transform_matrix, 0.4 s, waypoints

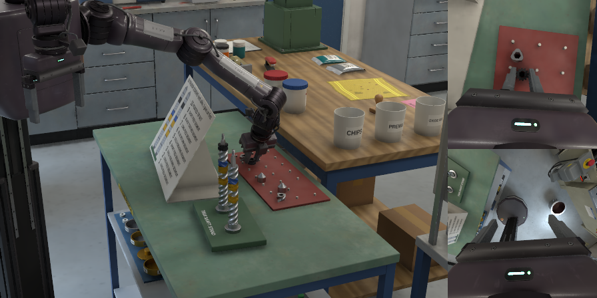R 396 -199 468, 0 0 -100, 0 -100 0, 110. L 337 640 28, -42 28 -87, 55 84 0, 26. Base. Camera 1398 -1026 924, -53 75 -40, 82 58 0
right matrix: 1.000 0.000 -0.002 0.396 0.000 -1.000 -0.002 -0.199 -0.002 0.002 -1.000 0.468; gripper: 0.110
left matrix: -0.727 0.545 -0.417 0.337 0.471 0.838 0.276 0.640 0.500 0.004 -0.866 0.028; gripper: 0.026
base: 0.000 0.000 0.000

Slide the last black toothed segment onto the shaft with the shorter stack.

right matrix: 1.000 0.000 -0.001 0.396 0.000 -1.000 0.000 -0.199 -0.001 0.000 -1.000 0.468
left matrix: -0.713 0.568 -0.412 0.345 0.494 0.823 0.280 0.639 0.498 -0.004 -0.867 0.083; gripper: 0.016
